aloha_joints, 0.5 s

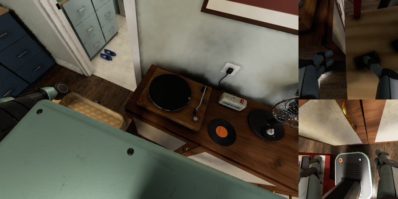R joints -42 2 81 69 -22 36, 169 -176 673, 48 34 -81, 0 -92 -39, 126, tips 0 -75 146, 12 74 147, -12 74 147. L joints -38 65 89 111 -60 -41, 256 416 870, 3 -62 -78, -97 17 -17, 74, tips 0 46 145, 12 -45 146, -12 -45 146. Torso joints 835. Base. Camera 110 24 1578, 44 18 -88, 37 -93 0
[-0.657, 1.135, 1.551, 1.942, -1.055, -0.716, 0.59, 0.000, 0.046, 0.145, 0.012, -0.045, 0.146, -0.012, -0.045, 0.146, -0.728, 0.043, 1.419, 1.211, -0.383, 0.632, 1.00, 0.000, -0.075, 0.146, 0.012, 0.074, 0.147, -0.012, 0.074, 0.147, 0.835, 0.000, 0.000, 0.000]

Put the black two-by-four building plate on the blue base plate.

[-0.531, 1.139, 1.418, 1.794, -1.160, -0.762, 0.60, 0.000, 0.048, 0.145, 0.012, -0.045, 0.146, -0.012, -0.045, 0.146, -0.729, 0.042, 1.422, 1.205, -0.383, 0.637, 1.00, 0.000, -0.075, 0.146, 0.012, 0.074, 0.147, -0.012, 0.074, 0.147, 0.834, 0.000, 0.000, 0.000]
